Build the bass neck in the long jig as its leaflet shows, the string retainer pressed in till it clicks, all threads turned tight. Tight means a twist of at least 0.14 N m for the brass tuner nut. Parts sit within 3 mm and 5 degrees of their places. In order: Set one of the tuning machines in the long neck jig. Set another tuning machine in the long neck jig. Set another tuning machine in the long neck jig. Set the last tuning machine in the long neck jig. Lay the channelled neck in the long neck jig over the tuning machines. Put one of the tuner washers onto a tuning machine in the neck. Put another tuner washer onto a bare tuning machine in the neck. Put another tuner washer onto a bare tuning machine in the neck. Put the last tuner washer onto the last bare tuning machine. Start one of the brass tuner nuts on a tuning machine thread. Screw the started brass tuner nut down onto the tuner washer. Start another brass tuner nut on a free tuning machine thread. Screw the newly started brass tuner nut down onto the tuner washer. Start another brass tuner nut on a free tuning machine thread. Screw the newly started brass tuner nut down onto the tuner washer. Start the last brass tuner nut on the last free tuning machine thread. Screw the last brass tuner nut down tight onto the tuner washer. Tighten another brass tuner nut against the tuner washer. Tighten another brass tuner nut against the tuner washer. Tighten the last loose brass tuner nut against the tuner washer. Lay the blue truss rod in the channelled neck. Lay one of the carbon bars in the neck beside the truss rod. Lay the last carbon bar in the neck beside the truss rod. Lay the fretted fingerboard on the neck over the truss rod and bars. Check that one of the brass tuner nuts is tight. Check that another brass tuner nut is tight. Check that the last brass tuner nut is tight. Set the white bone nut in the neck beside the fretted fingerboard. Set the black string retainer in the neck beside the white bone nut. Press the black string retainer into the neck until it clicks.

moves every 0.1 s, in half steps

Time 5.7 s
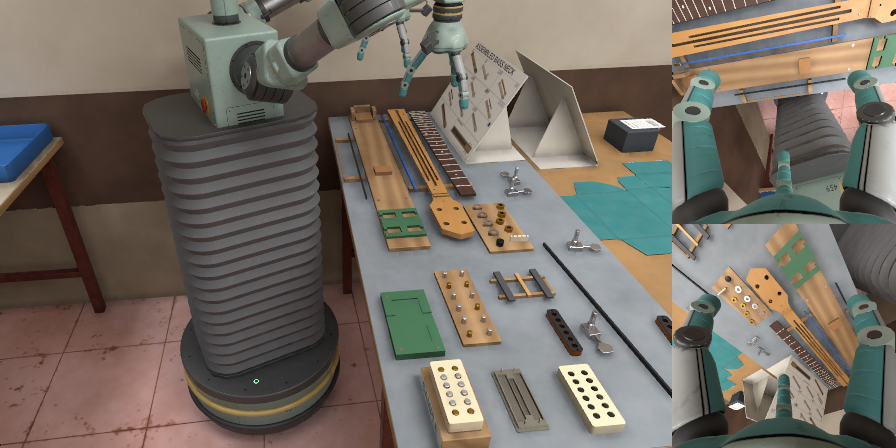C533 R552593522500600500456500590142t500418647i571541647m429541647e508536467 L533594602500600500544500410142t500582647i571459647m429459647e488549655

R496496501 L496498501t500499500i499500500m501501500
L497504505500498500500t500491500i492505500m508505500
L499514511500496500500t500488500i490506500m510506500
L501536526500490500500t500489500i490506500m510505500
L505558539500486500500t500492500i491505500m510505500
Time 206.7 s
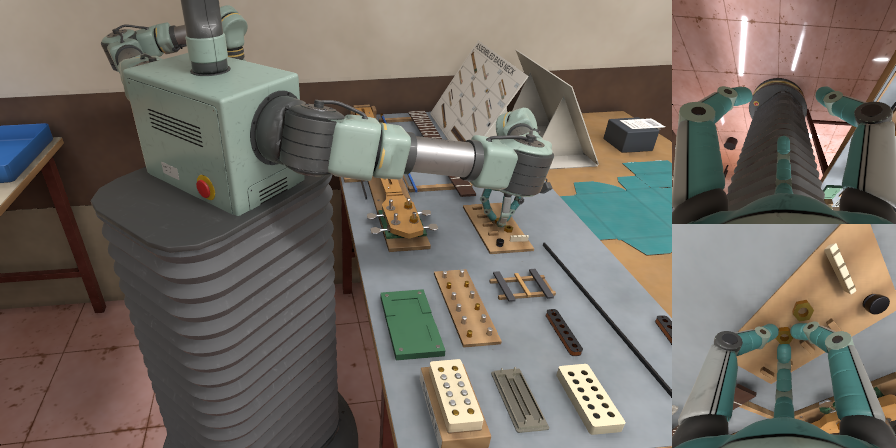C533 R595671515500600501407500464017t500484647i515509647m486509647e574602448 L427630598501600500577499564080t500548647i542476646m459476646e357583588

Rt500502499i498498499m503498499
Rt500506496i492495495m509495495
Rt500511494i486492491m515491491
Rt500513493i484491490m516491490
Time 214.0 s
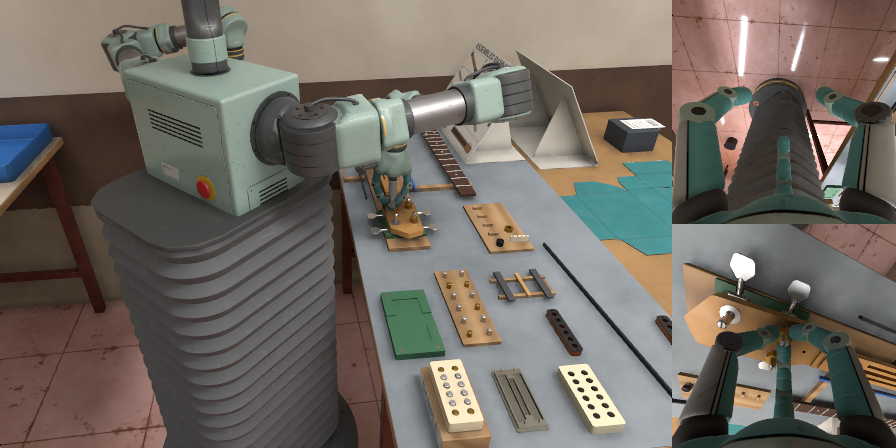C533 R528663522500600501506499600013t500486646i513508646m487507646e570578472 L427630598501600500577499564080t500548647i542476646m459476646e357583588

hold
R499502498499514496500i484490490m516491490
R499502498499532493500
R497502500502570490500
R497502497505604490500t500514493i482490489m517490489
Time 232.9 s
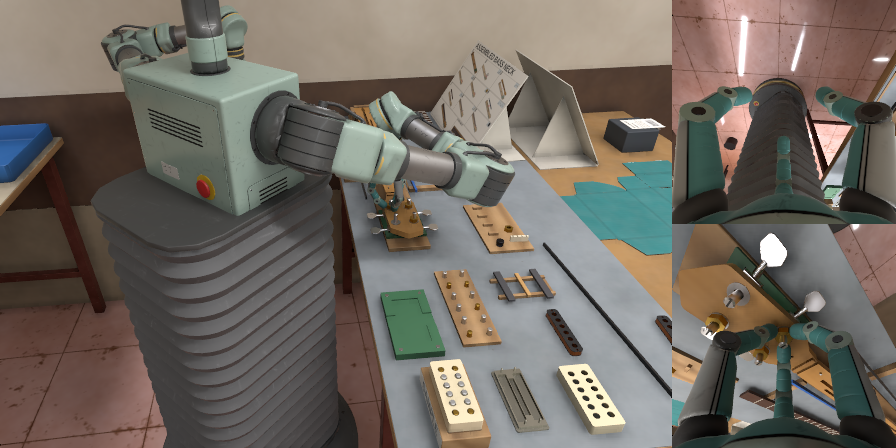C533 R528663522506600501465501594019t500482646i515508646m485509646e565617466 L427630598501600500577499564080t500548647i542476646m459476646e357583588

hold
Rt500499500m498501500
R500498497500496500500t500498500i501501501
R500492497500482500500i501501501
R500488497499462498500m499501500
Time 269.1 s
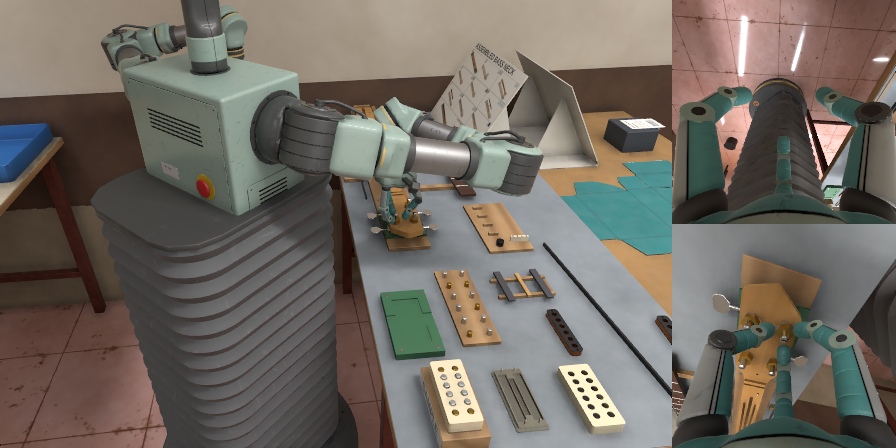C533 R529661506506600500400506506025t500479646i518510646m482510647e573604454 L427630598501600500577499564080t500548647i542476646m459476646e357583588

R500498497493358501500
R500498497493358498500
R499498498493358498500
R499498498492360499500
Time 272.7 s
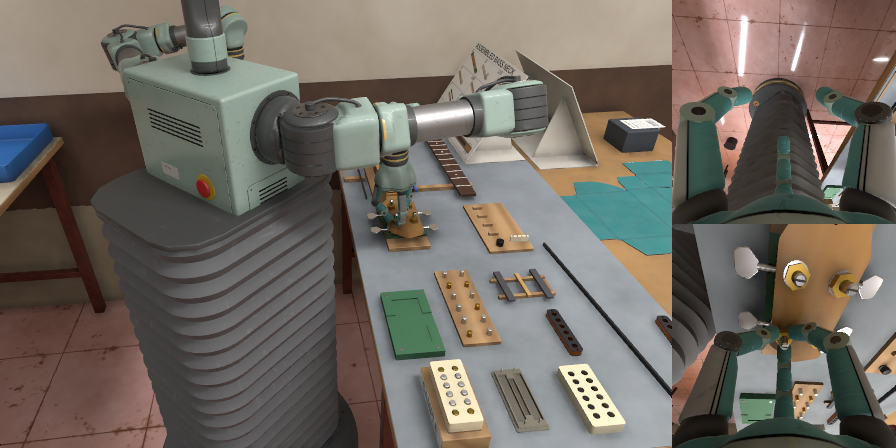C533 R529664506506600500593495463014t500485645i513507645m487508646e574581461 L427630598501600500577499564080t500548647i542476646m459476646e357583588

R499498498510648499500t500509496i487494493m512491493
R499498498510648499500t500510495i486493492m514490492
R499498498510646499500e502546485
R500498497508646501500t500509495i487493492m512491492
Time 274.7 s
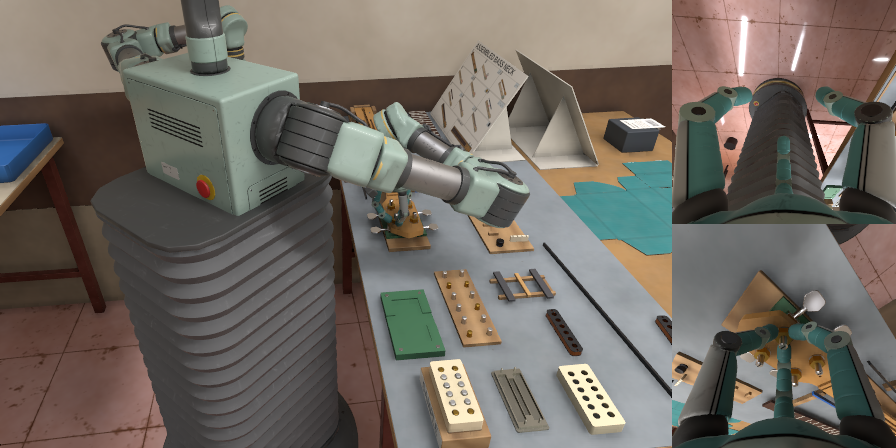C533 R529664506506600501470501595017t500483646i514507646m486509646e568620452 L427630598501600500577499564080t500548647i542476646m459476646e357583588

R500496497t500497500i502501500m498501500
hold
hold
Rt500499500i501501500m498501500
R499498498500496500500t500498500i502502501m497501500
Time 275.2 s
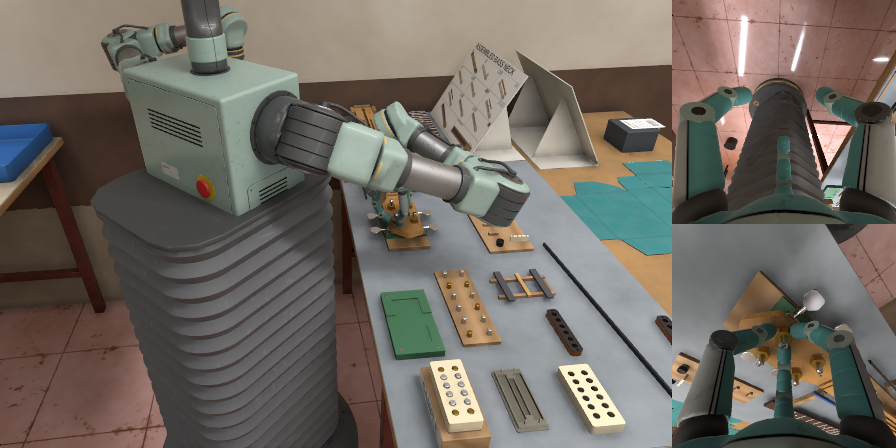C533 R529663506506600501470501595021t500481646i516508645m484510646e568619452 L427630598501600500577499564080t500548647i542476646m459476646e357583588

R499492498500484503500t500498500i503503501m497501500
R500488497498462504500t500498500m498501500
R502484499497428503500e517456501
R502486499496396501500e522438504
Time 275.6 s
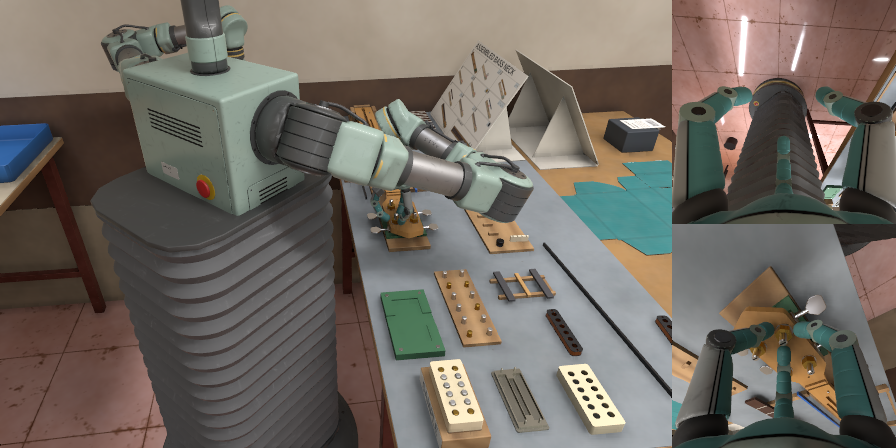C533 R529662506504600501452501588027t500479646i519511646m482510646e569617452 L427630598501600500577499564080t500548647i542476646m459476646e357583588

R500490497494376500500
R500494497494368500500
R500498497494368500500
R500498497494366500500
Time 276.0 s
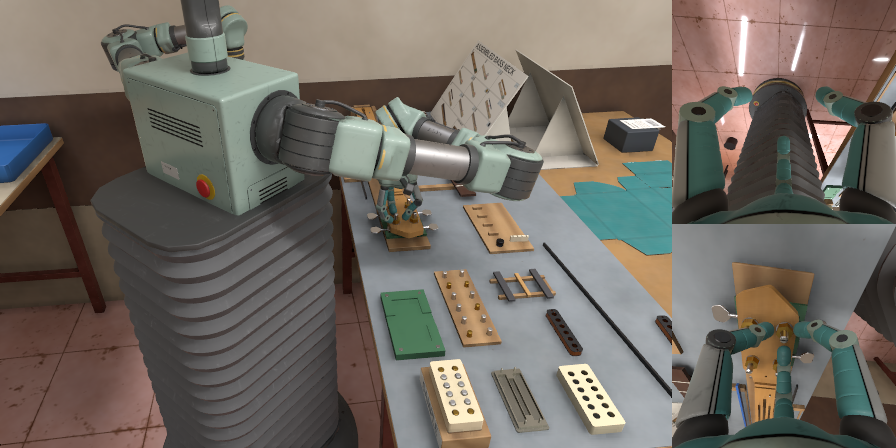C533 R529661506504600501403504522027t500478646i519511646m481511646e572607453 L427630598501600500577499564080t500548647i542476646m459476646e357583588

R500498497494368500500
R500496497494366500500
R500496497496366501500
R500498497496366501500
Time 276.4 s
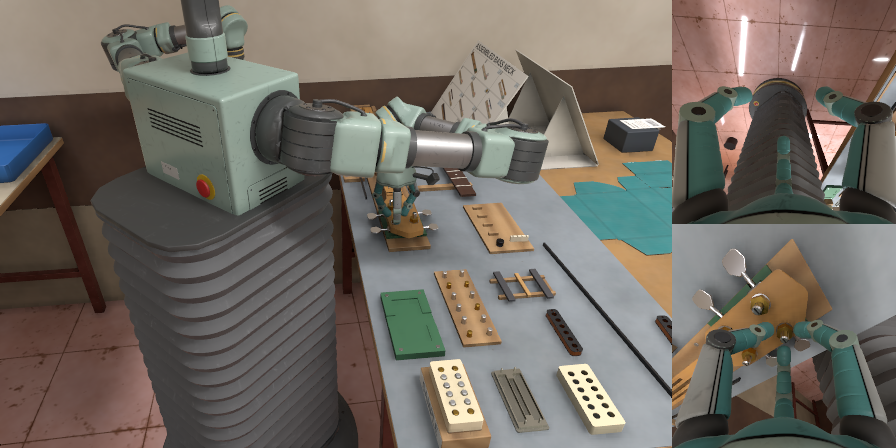C533 R529661506504600500416503446027t500478646i519511646m481511646e574599454 L427630598501600500577499564080t500548647i542476646m459476646e357583588

R500498497494366500500
R499498498494366500500
R499498498494366500500
R499498498496366501500
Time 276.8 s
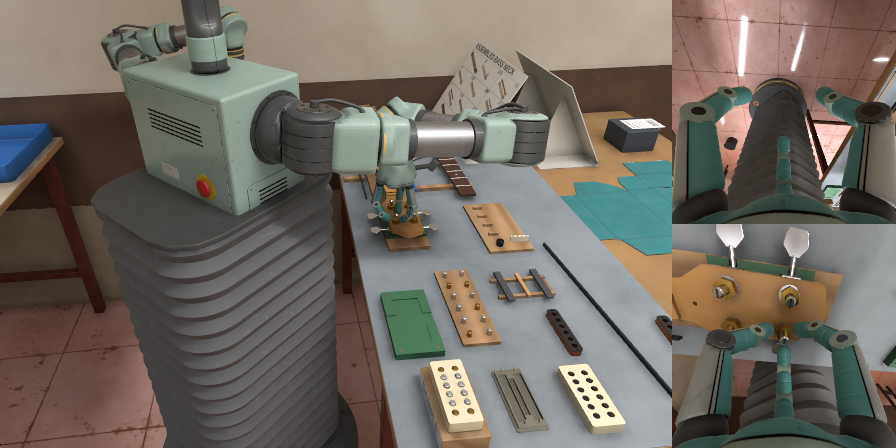C533 R529661506504600500479501402027t500478646i519511646m481511646e575592456 L427630598501600500577499564080t500548647i542476646m459476646e357583588

R500498497497366500500
R500498497497366500500
R500498497496366498500
R500498497494368500500
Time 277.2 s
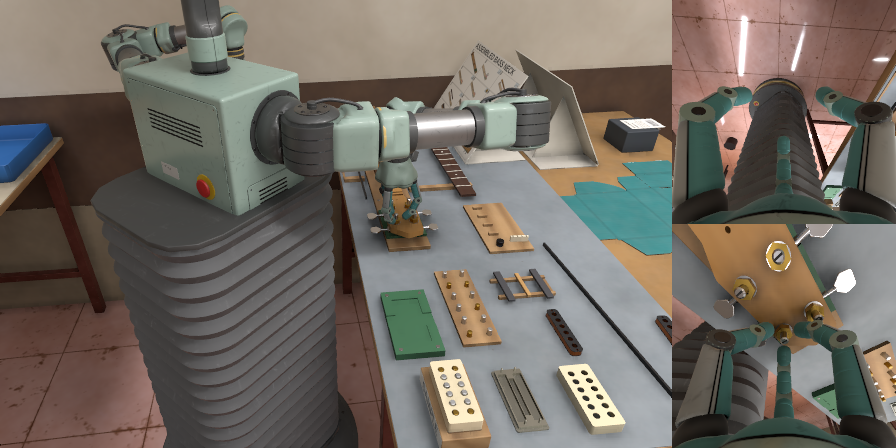C533 R529661506504600500555498416027t500478646i519511646m481511646e575585457 L427630598501600500577499564080t500548647i542476646m459476646e357583588

R500496497494368500500
R500496497494368500500
R499498498494366500500
R499500498494366500500
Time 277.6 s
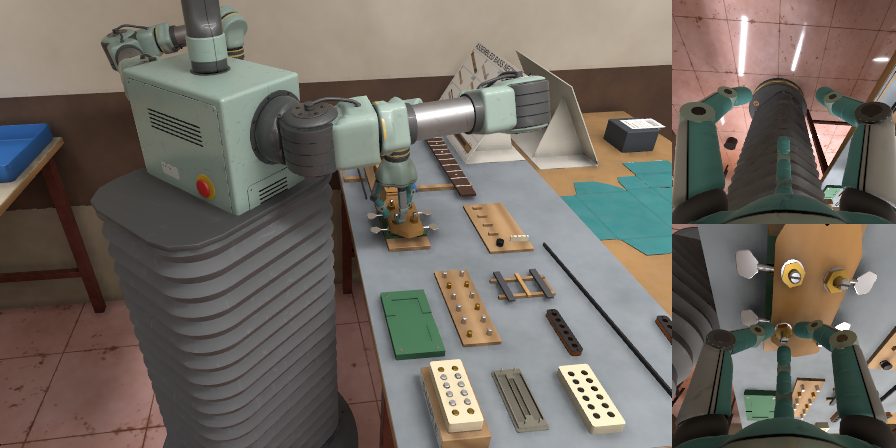C533 R529661506504600500595496470027t500478646i519511646m481511646e574578460 L427630598501600500577499564080t500548647i542476646m459476646e357583588

R500504497494366500500
R500508497496366501500
R500510497496366501500
R500512497496374501500
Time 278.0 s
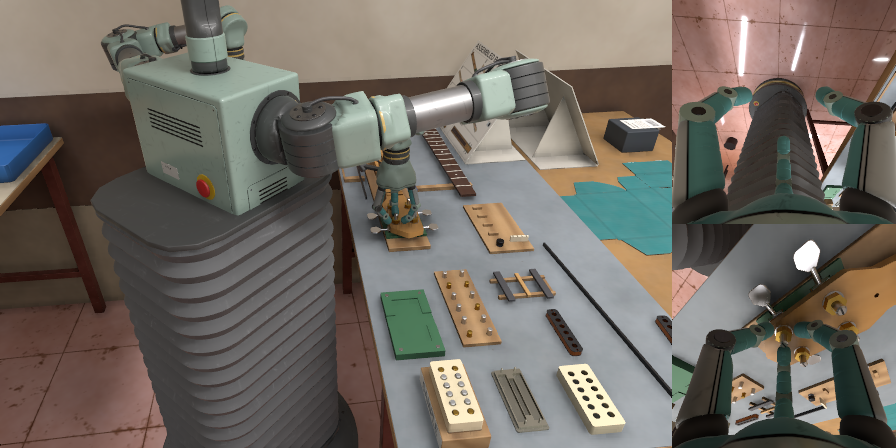C533 R529663506504600500583497555027t500478646i519511646m481511646e573573463 L427630598501600500577499564080t500548647i542476646m459476646e357583588

R500508497497410500500
R500504497499452498500t500503500i497498500m503498500
Rt500504500i496498500m504498500
R500500497
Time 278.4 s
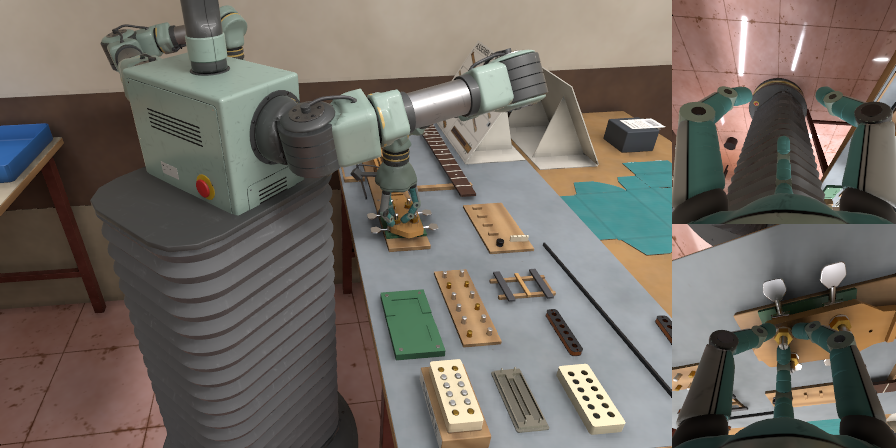C533 R529664506504600500562497578021t500481646i516510646m484509646e572570465 L427630598501600500577499564080t500548647i542476646m459476646e357583588

Rt500504500i496498500m504498500
Rt500502500i497498499m503498499
Rt500508496i489493494m511493494
Rt500514493i482489489m518489489
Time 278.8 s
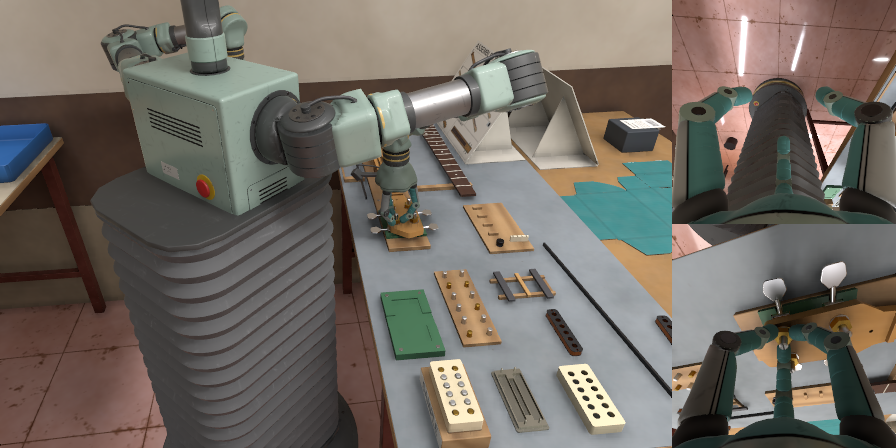C533 R529664506504600500563497578014t500484645i513507645m487507646e572570465 L427630598501600500577499564080t500548647i542476646m459476646e357583588

Rt500515492i481489488m520489487
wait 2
R499498498502514499500
R499498498502532496500
R499498498505572496500
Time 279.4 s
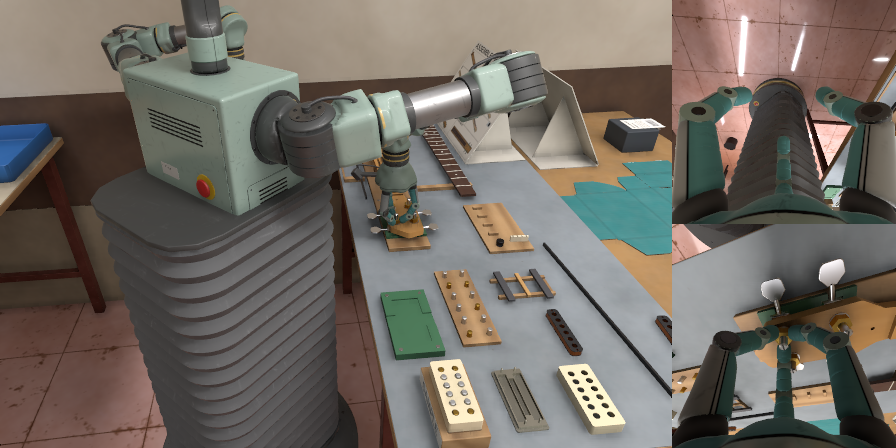C533 R529664506505600500568497573013t500485645i512507645m487507645e572571465 L427630598501600500577499564080t500548647i542476646m459476646e357583588

R499498498506608498500
R500498497508634501500
R500498497508644501500
R500498497510646499500
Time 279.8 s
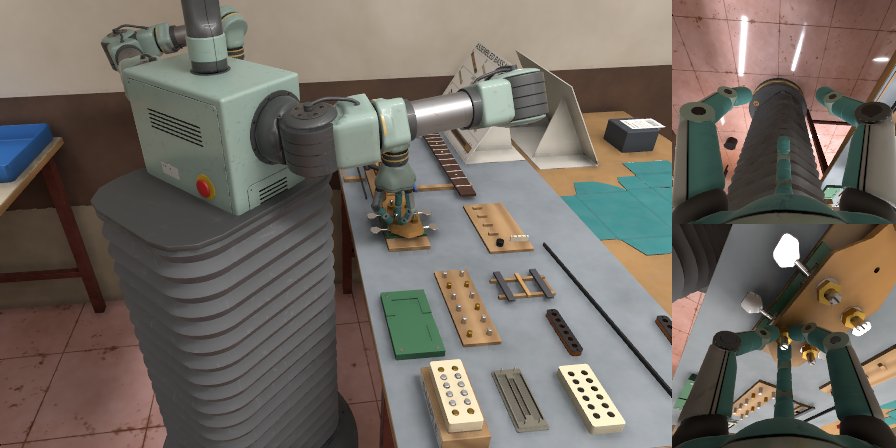C533 R529664506505600500599495513013t500485645i513507645m488508645e573577462 L427630598501600500577499564080t500548647i542476646m459476646e357583588

R499498498510646499500
R499498498510646499500i481490488m518488488
R499498498508646501500
R500498497508646501500
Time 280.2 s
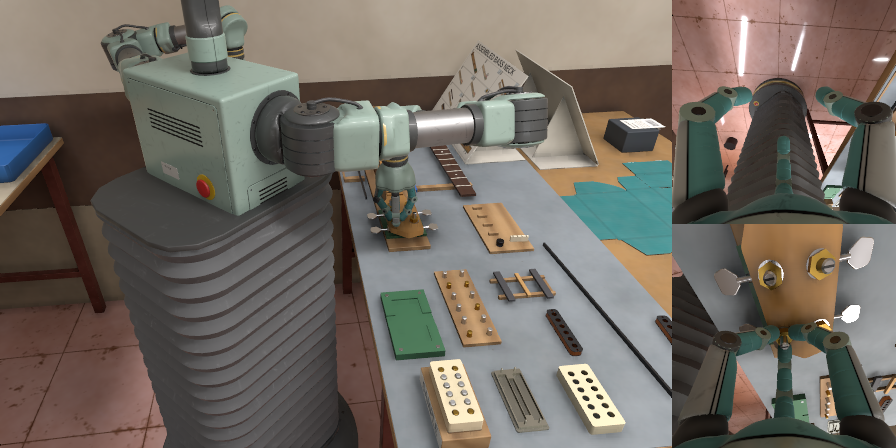C533 R529664506506600500574496433013t500485645i513507645m488508645e574586459 L427630598501600500577499564080t500548647i542476646m459476646e357583588

R499498498508638501500e501538489
R499498498507598499500
R500496500504552499500i479492488m516486489
R502496499
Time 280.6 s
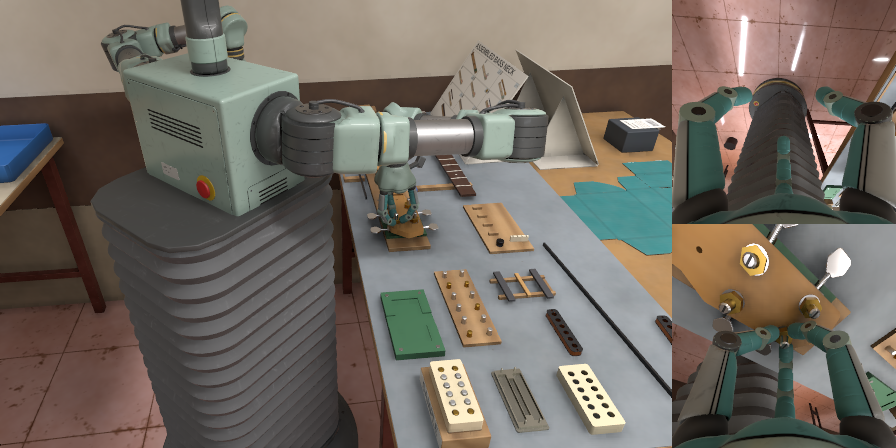C533 R529664506506600500520499402013t500485645i514505646m490509645e574591457 L427630598501600500577499564080t500548647i542476646m459476646e357583588

Ri478494487m514485489
hold
R502498499501502502500t500516491i475492483m517483486
R502498499501512507500t500520489i470489479m522481482
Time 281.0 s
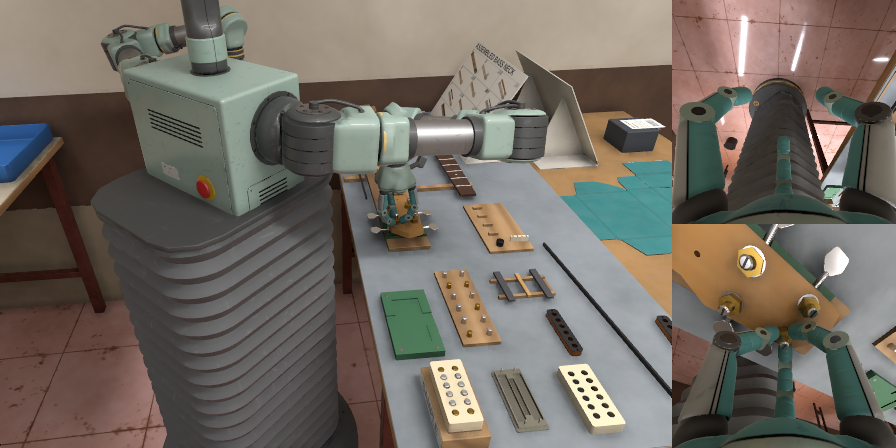C533 R529664506506600500519499402013t500485645i513506645m489508645e574591457 L427630598501600500577499564080t500548647i542476646m459476646e357583588

R502498499501524513500t500521488i470488479m523481481
R502498499499534511500
R502498499500536506500i471488479
R499498498500538503500
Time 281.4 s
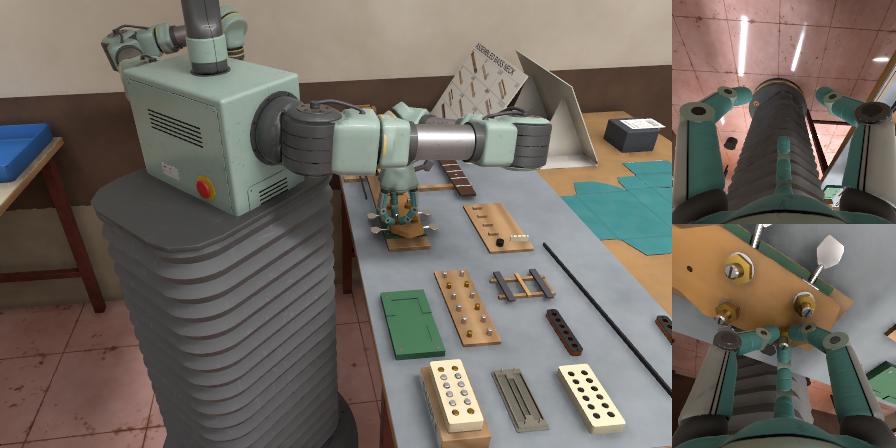C533 R529664506500600500503500400012t500485645i512507645m488507645e575593454 L427630598501600500577499564080t500548647i542476646m459476646e358583588

R499498498500538500500
R499498498500538500500
R499498498500538500500
R499498498500538500500
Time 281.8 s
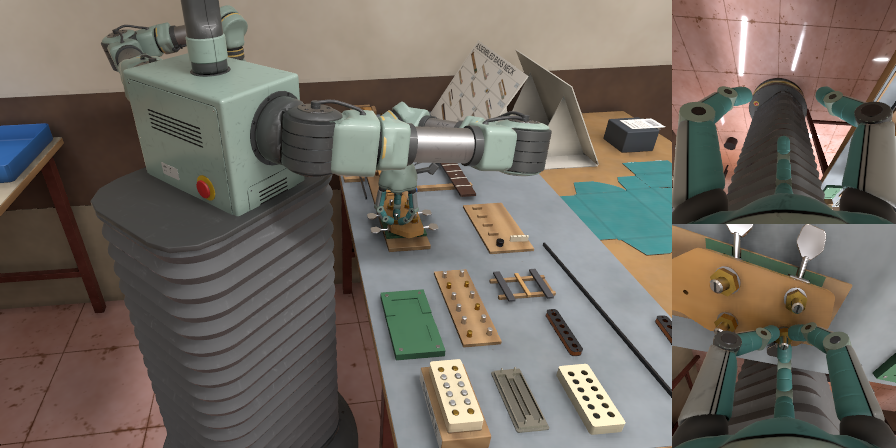C533 R529664506500600500481500402012t500485645i513507645m488508645e575596453 L427630598501600500577499564080t500548647i542476646m459476646e358583588

R499498498500538500500
R499498498500538500500
R500498497500534500500i470489479m523480481
R500498497500524500500
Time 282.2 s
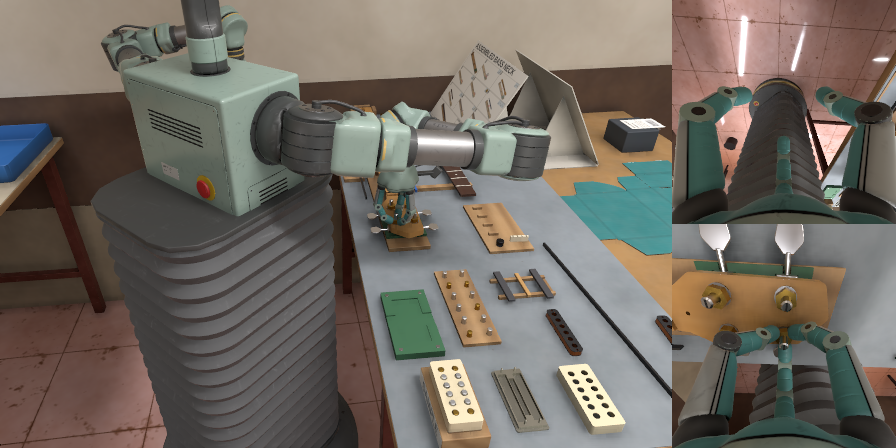C533 R529664506499600500460499408013t500485645i513506645m489508645e574598453 L427630598501600500577499564080t500548647i542476646m459476646e357583588

hold
R499498498500506500500
hold
hold
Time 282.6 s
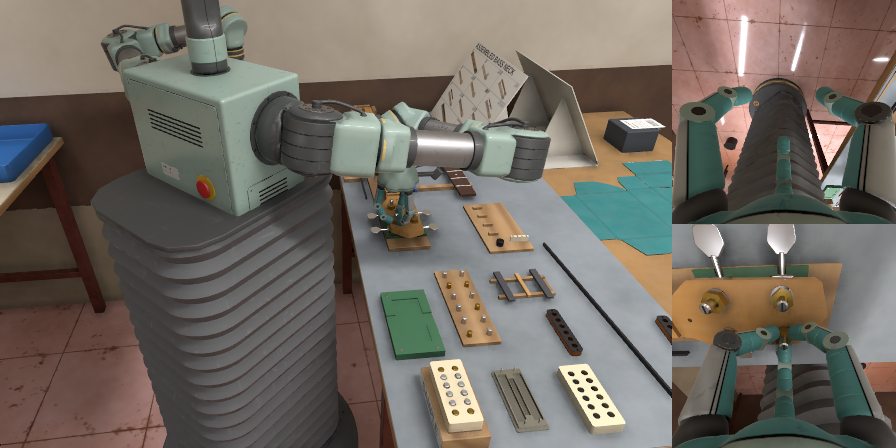C533 R529664506499600500455499411013t500485645i513506645m488508645e574598453 L427630598501600500577499564080t500548647i542476646m459476646e357583588

R500498497500516500500
R500498497500528500500
R500498497500528500500
Rt501521487i470490478m523479480
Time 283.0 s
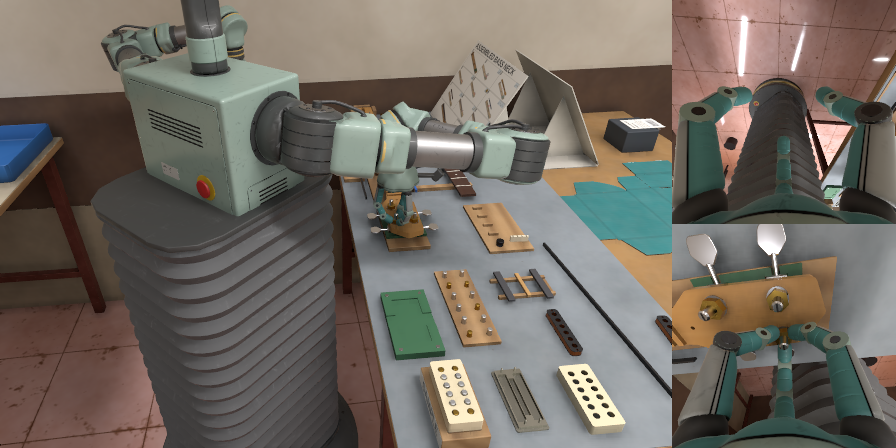C533 R529664506499600500445499416013t500485645i513506645m488508645e574599452 L427630598501600500577499564080t500548647i542476646m459476646e357583588

hold
hold
R499498498502518499500
R499498498502530499500
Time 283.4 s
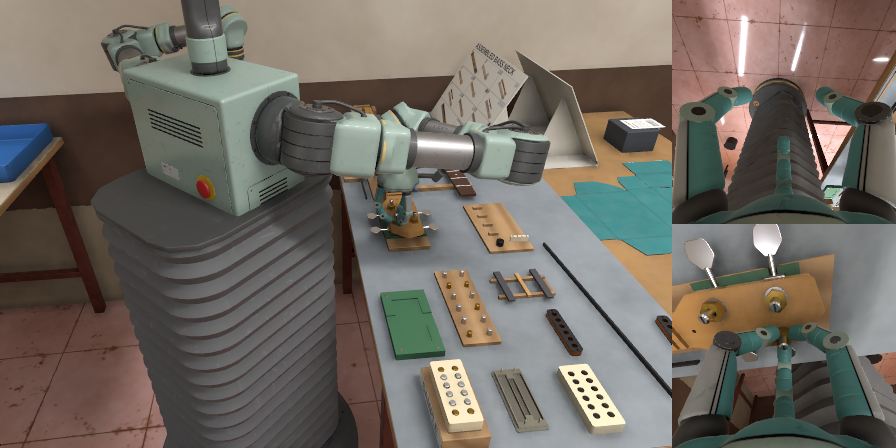C533 R529664506499600500443499418012t500485645i513506645m488508645e574599452 L427630598501600500577499564080t500548647i542476646m459476646e357583588

R499498498500530500500
R500498497500518500500t501521488i469491479m522478481
hold
hold
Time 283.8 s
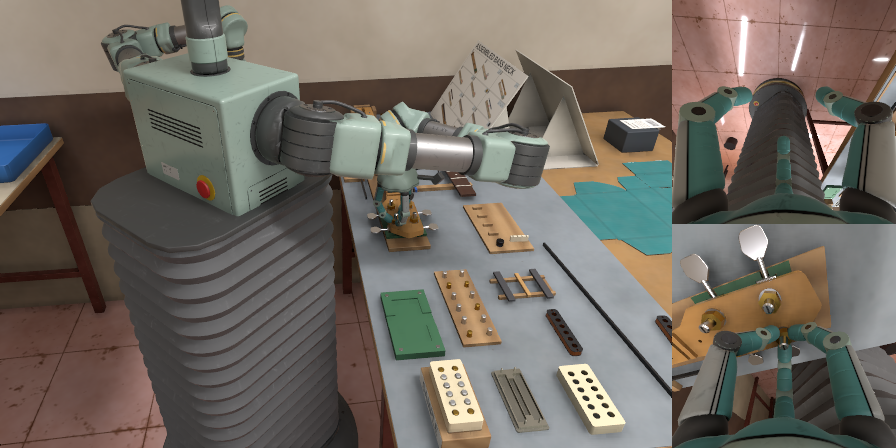C533 R529664506500600500432500427013t500485645i513507645m488508645e574601452 L427630598501600500577499564080t500548647i542476646m459476646e357583588

hold
R499498498500516500500
R499498498500530500500
R500498500500530500500
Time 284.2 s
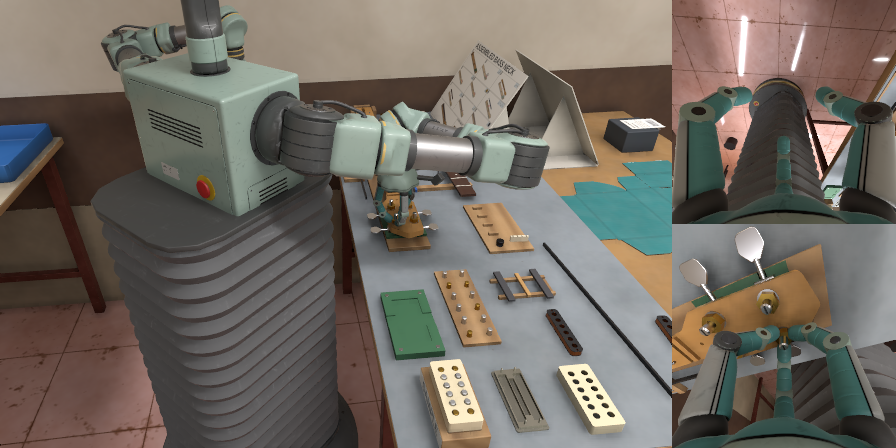C533 R529664506500600500427500431013t500485645i512507645m488507645e574601452 L427630598501600500577499564080t500548647i542476646m459476646e357583588

hold
hold
hold
R500498497500516500500
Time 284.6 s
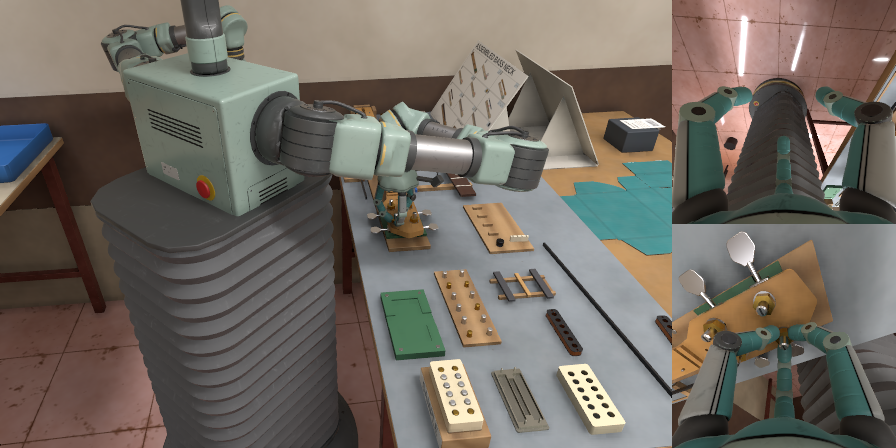C533 R529664506500600500423500437013t500485645i513507645m488508645e574602452 L427630598501600500577499564080t500548647i542476646m459476646e357583588

R500498497500530500500
R500498497500530500500t501521487m522477480
hold
Rt501521487i468493478m521476480
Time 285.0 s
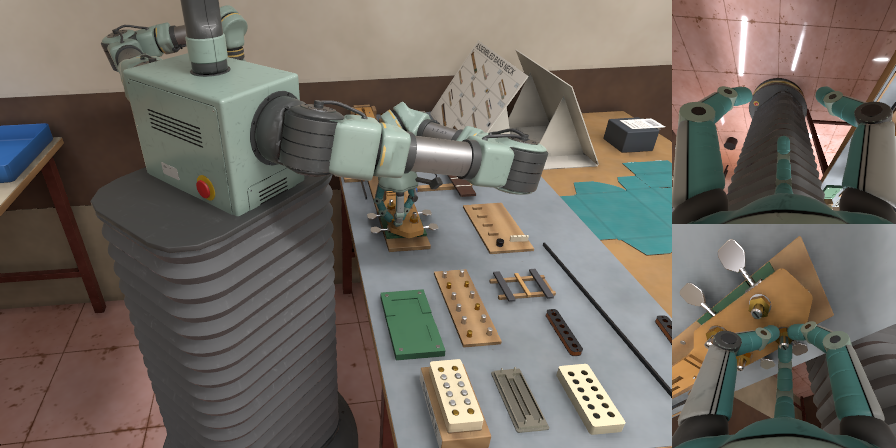C533 R529664506500600500415500448013t500485645i513506645m489508645e574603451 L427630598501600500577499564080t500548647i542476646m459476646e358583588

hold
hold
R500498497500518500500
R500498497500530500500
R500498497500530500500t501521487m520475480
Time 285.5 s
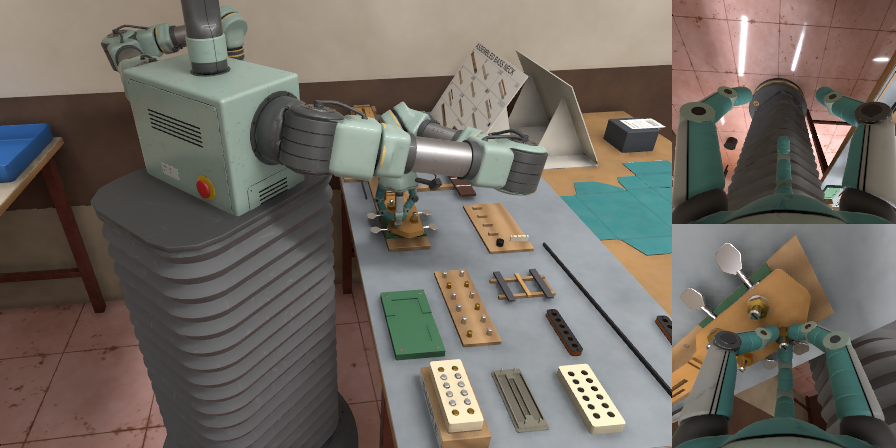C533 R529664506500600500413500451013t500485645i513506645m489509645e573604451 L427630598501600500577499564080t500548647i542476646m459476646e357583588

hold
Rt501521487i466495478m519473480
hold
Rt501521487i466496478m519472479
Rt501517491i473494483m518479484
Rt500506497i491498496m506493496
Rt500499500i500501500m499500500
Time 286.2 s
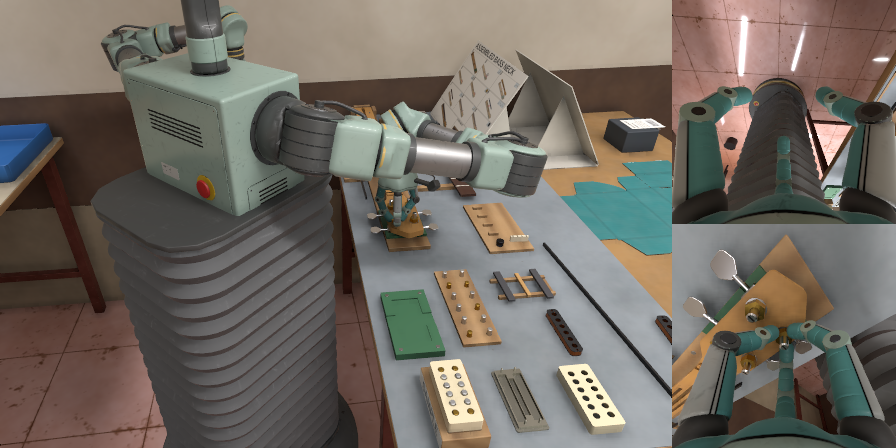C533 R529664506500600500409500459014t500485645i514505645m489510645e573604451 L427630598501600500577499564080t500548647i542476646m459476646e357583588

R500498497t500498500i501502500m498500500
Rt500497500i502502500m497501500
hold
Rm498500500
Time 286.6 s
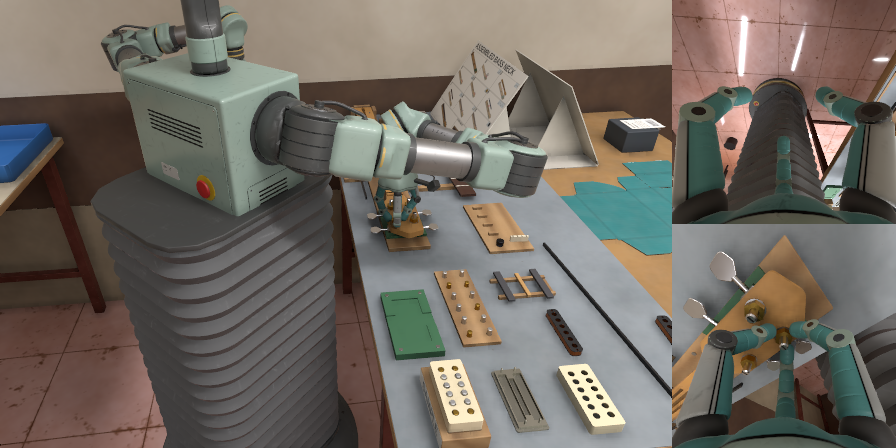C533 R529664506500600500408499460020t500481645i517506645m487512645e573604451 L427630598501600500577499564080t500548647i542476646m459476646e357583588

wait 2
R499496498m499499500
R499494498
Ri500501500m499500500
Rt500499501i501503501m497500501
Rt500498501m497500501
